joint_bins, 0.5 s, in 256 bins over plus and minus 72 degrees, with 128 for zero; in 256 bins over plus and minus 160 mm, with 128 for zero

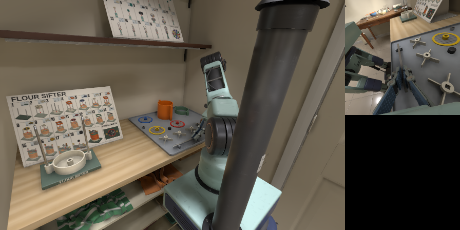R joints 38 60 -28 86 44 98 7, 345 -241 30, 1 81 -59, 100 -1 0, 7. Torso joints 347. Base. Camera -167 374 499, 70 -59 -40, -63 -78 6

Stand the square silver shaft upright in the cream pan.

116 99 128 153 126 118 122 0 128 128 128 128
